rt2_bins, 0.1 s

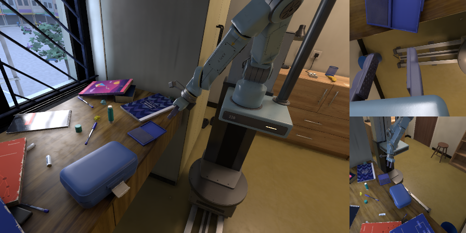R 360 -288 111, 20 -45 -87, -97 3 -24, 45. Base. Camera 1010 -90 527, -81 -24 -54, -35 93 11

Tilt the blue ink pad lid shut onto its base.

0 123 118 124 122 126 116 96 128 128 128
